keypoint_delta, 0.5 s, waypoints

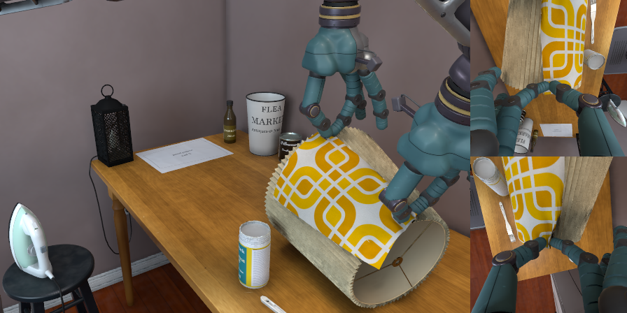R 338 382 668, -3 93 36, 90 -13 43, 7, tips 0 -20 230, 37 154 215, 0 15 233, -37 152 217. L 228 293 898, 5 99 10, -89 9 -45, 0, tips 0 14 231, 37 -124 232, 0 -8 232, -37 -125 232. Camera 662, 0 38 92, 100 0 0

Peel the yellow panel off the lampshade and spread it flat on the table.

R500500501505499502493501497t500502500i500500500m500497499r500505495 L500499500499499500500499500t500498501i500460474m500500502r500460475
